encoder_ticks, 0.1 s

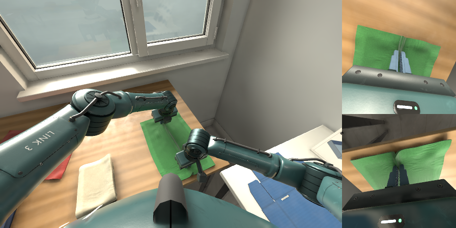R joints 40 28 -72 105 40 -86 44, 384 -68 777, 14 6 -99, -43 90 0, 6. L joints 77 -6 -123 37 85 -55 -99, 617 43 778, 31 14 -94, 43 -90 1, 6. Torso joints 421. Base. Head 0 46. Camera 109 0 1351, 70 0 -72, 0 -100 0
2501,2364,1230,3246,2505,1067,2545,6,2919,1975,646,2469,3017,1425,917,6,421,0,0,2048,2047,2569

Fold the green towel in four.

2505,2367,1232,3255,2508,1056,2548,7,2929,1983,649,2490,3016,1419,926,7,421,0,0,2048,2047,2568
